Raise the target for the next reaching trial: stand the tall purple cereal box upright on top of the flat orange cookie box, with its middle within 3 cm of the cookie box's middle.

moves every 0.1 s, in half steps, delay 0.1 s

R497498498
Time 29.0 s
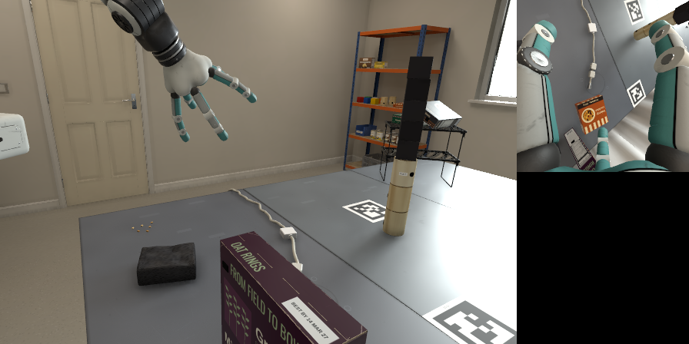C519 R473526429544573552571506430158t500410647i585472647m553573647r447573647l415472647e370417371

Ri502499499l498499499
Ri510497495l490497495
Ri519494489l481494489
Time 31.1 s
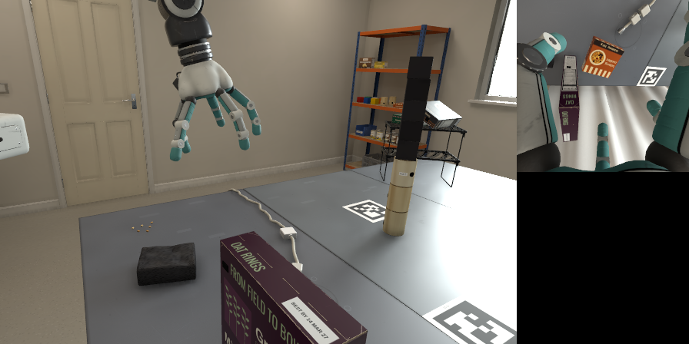C519 R480539398524597494595475483136t500424647i612464629m545561647r456561647l388464629e383423375

R514530432442466504500t500504500m497496500r502497500
R512532431442466504500t500506500r502497500
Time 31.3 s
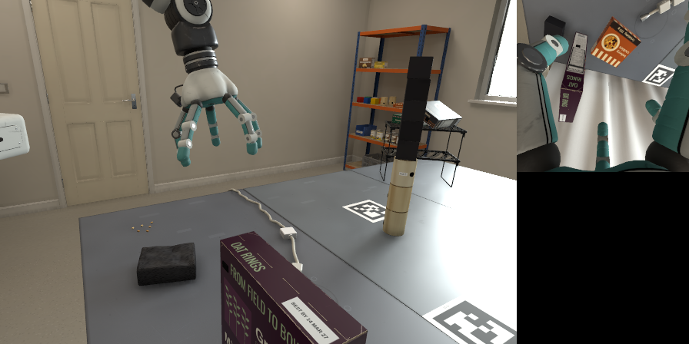C519 R481543390525594477597475501130t500427647i612464629m543559647r457559647l388464629e387425377

R511534433441466505500t500503500m498497500r502497500
R512534435442468504500t500505500m498497500r502497500
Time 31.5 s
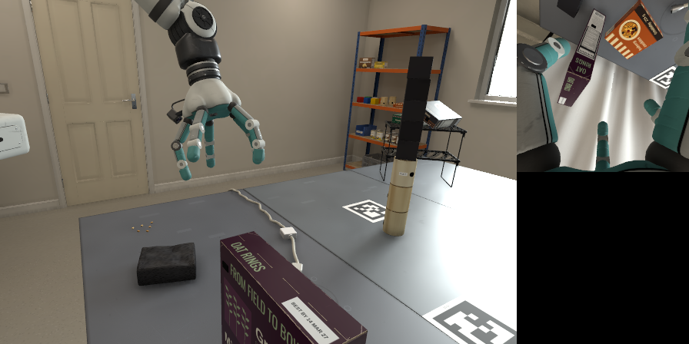C519 R483546382527588460596480519126t500430647i612464629m542558647r458558647l388464629e391428379

R514534439445468503500t500507500m497496500r503496500
R512532447451472504500t500507500
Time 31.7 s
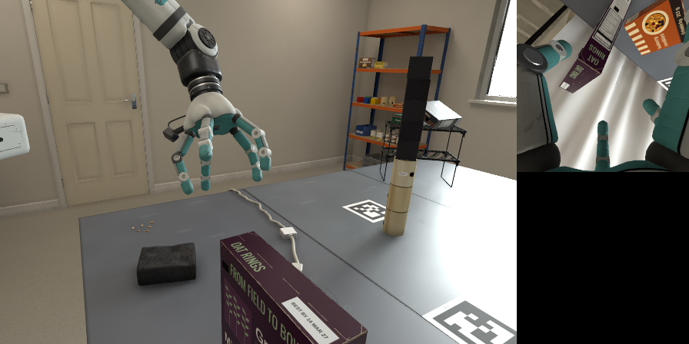C519 R486550375531579446593487534121t500433647i612464629m541556647r459556647l388464629e395432382

R509528457460476502500t500507500m497496500r503496500
R506522466469482501500r502497500
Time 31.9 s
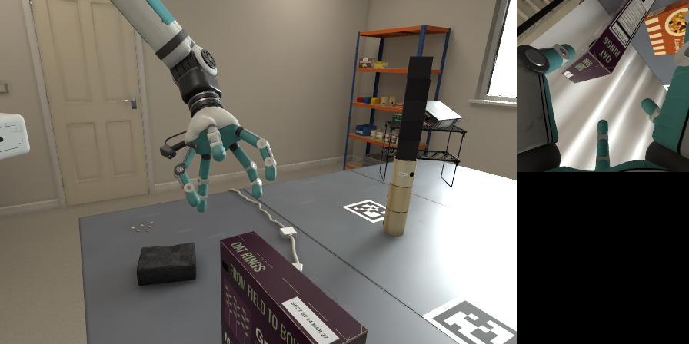C519 R487553370535570438589494544114t500438647i612464629m539554647r461554647l388464629e399435383

R502516476477488500500t500498500m497497500r503497500
R499510486487492502500t500498500m497496500r503497500
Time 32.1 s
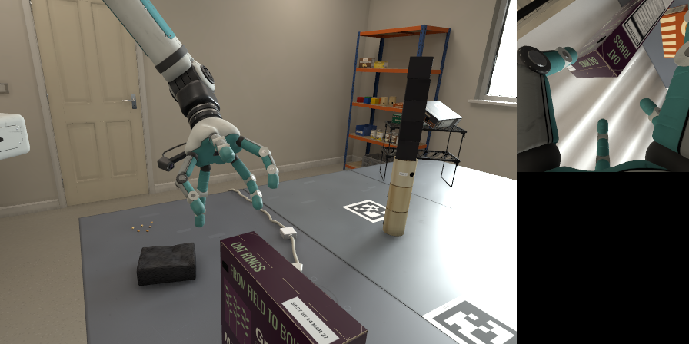C519 R488555367538564434587498549110t500439647i612464629m538552647r462552647l388464629e401438384

Rt500500499r503496500
Rt500502500
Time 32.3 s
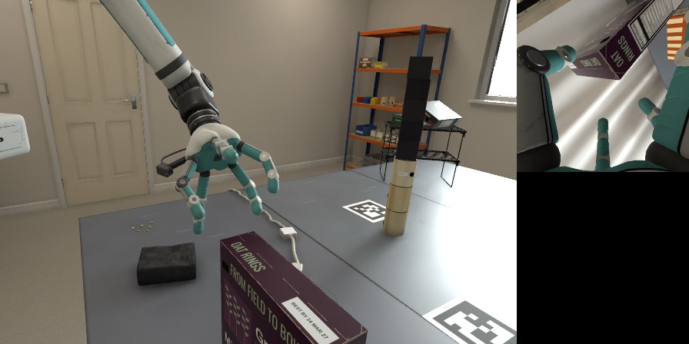C519 R488555366539563433586500550108t500437647i612464629m536550647r464550647l388464629e401438384

Rt500499500m500499500r500499500
Rt500505500i500500501m497495500r503496500l500500501
Rt500501500m499499500r500499500
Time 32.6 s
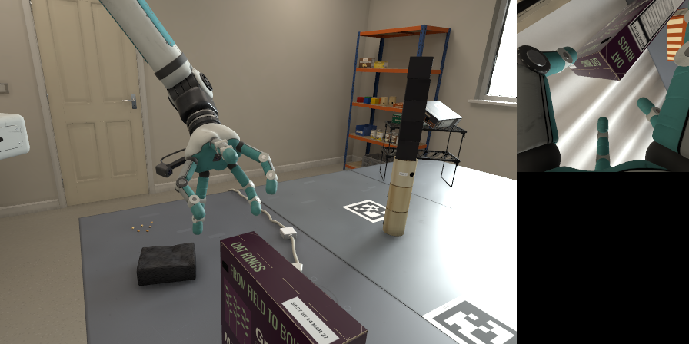C519 R488555367539563433586500550106t500438647i613464629m536549647r465549647l387464629e401438384

R495496497t500502500m499498500r501498500
Ri499500500m501502500r499501500l501500500
